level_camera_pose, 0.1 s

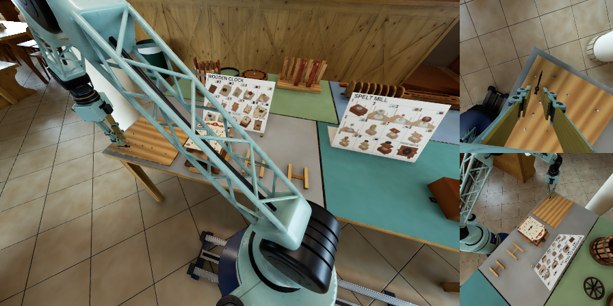R -605 601 599, 1 100 0, -6 0 100, 30. Base. Head -30 50. Camera 671, 0 77 64, 100 0 0
R349650400501600500494500600030 B500500500 E500500

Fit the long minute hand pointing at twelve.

R349651400500600500494500600030
